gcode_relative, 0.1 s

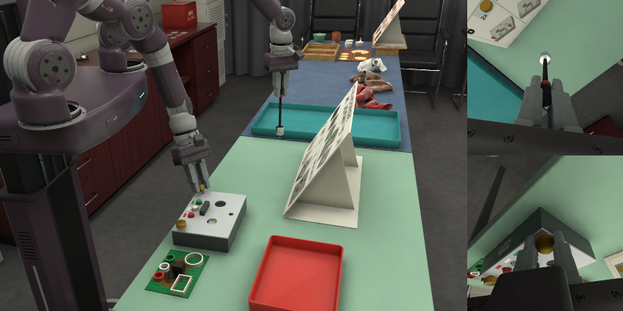R 298 42 867, 26 -25 -93, 67 74 -1, 23. L 496 358 1037, 0 0 -100, -89 -45 0, 13. Base. Camera 558 -917 1451, -15 88 -45, 99 15 -3

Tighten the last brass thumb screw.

T1 G91 G1 X0.4 Y-0.2 Z2.2 A1.5 B1.5 C0.0 S0.0
T2 G91 G1 X0.0 Y0.0 Z0.0 A0.0 B0.0 C0.0 S0.0
